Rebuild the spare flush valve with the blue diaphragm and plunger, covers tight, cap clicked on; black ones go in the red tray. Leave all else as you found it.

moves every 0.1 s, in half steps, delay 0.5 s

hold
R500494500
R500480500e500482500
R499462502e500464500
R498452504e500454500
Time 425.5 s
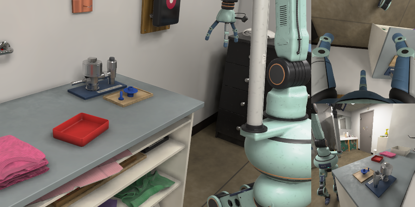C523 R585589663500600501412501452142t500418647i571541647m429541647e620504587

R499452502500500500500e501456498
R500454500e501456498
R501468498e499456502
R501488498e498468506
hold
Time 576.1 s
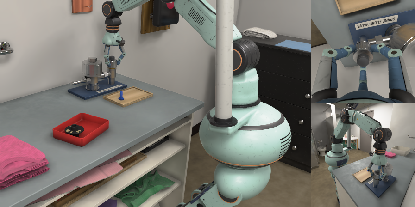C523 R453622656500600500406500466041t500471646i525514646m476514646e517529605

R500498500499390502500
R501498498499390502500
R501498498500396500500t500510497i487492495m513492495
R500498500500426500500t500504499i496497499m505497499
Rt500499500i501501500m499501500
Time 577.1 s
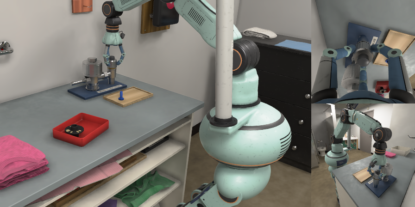C523 R453622656500600500560500420042t500471646i526515646m475514646e517529605

R500500500500604500500i501501500
R501500498500604500500t500499500
R500500500498604499500i501500500m499500500
R500500500498602499500
R500502500501602498500
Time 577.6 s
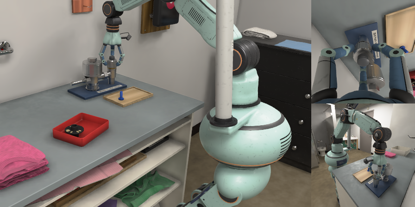C523 R453622656500600500489500401050t500467646i529517646m472517646e517529605

R500500500501602498500
R500500500500602500500
R500500500500602500500
R500500500498604499500
R500500500498604499500
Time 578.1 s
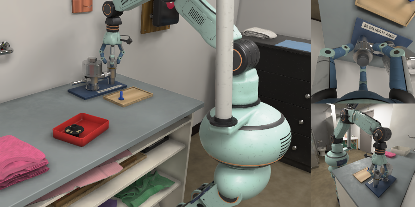C523 R453622656500600500412500453053t500466646i530517646m470517647e517529605

R500500500501602498500
R500500500501602498500
R500500500500604500500
R500500500500604500500
R500500500500602500500
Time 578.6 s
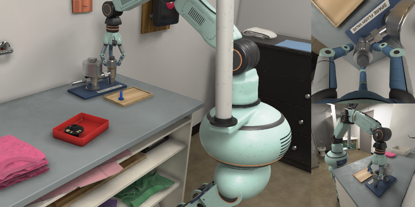C523 R453622656500600500411500546053t500466646i530517646m470517647e517529605

R500500500501604498500
R500500500501598498500t500505500i495497500m505497500
R500500500500566500500t500501500i499499500m502499500
R500500500500532500500t500506499i492496498m508495498
R500500500500512500500t500504500i496498500m504498500
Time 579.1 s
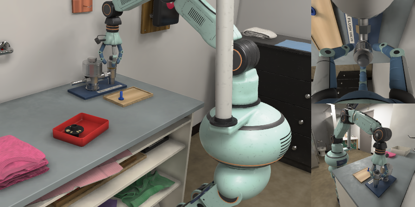C523 R453622656500600500477500597053t500466646i530517646m470517647e517529605

Ri500500501m499500501
Rt500502500i496498499m504497499
R500500500500500500500t500507497i488493495m513492495
R500500500500494500500t500513495i481489492m520488491
R500500500500458500500t500513495i481490492m519489491
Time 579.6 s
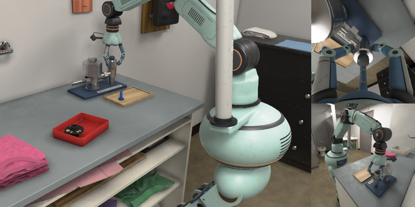C523 R453622656500600500546500589044t500470646i526515646m474515646e517530605

R500500500500420500500i482490492
R503498499499404502500
R503498499499400502500i483490492
R502500501500398500500
R502498501500400500500
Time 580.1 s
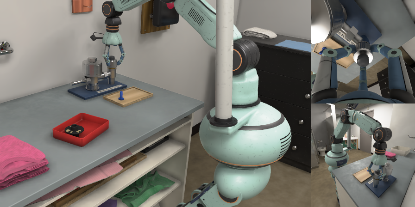C523 R453622656500600500534500594041t500471646i524514646m475514646e517530605

R502498501500400500500
R502500501499400502500
R502498501499398502500
R502498501500400500500
R502498501500400500500
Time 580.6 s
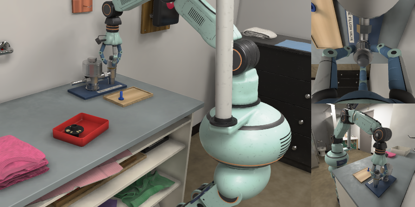C523 R453622656500600500446500584041t500472646i525514646m475514646e517529605

R501498503499398502500
R501496503499400502500
R501496503502400501500
R501496503502400501500
R501494503499400502500
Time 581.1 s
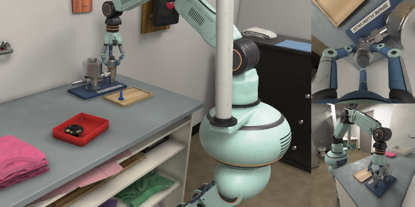C523 R453622656500600500400500506041t500472646i525514646m475514646e517529605

R501494503499400502500
R501494503500406500500
R499496502500442500500
R498498499500478500500
R500500500
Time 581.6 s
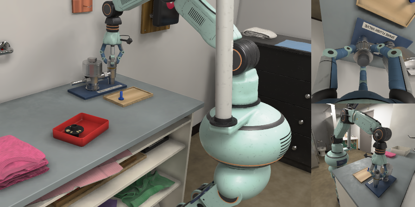C523 R453622656500600500429500429041t500472646i525514646m475514646e517529605

hold
Ri482492492
hold
hold
hold
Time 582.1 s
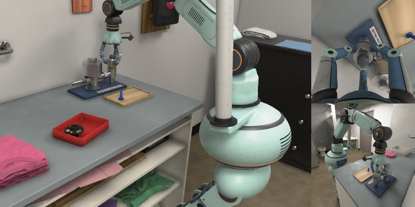C523 R453621656500600500477500403041t500471646i525514646m476514646e517529605

hold
R500484500
R501468498
R500452496
R497442490
R495440465
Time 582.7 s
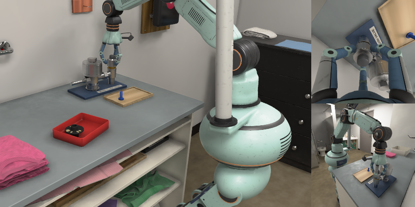C523 R453621657500600500476500403041t500472646i524514646m475514646e517529605

R494450435
R492462415
R492474404
R492488397
R490496397
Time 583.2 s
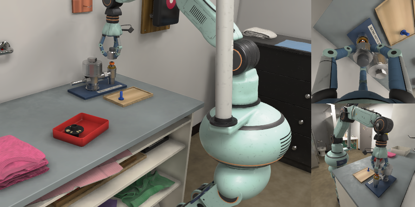C523 R453608653500600500476500403041t500472646i524514646m475514646e520524602

R490508401
R490518407
R492534419
R494552431
R495566433
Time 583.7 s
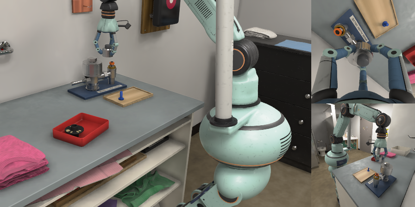C523 R451603627500600500476500403041t500472646i524514646m475514646e523512588

R495574433
R494580439
R495584448500500500500
R498588467
R500590485
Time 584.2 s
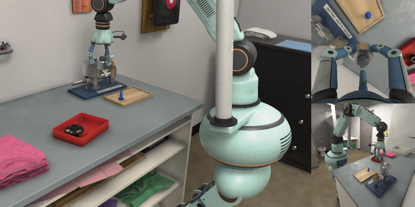C523 R448612607500600500476500403041t500472646i524514646m475514646e522510582

R500576496
R500560500
R502538501
R502522501t500510497i487493495m514493494
R500510500t500503499i495498499m505498499
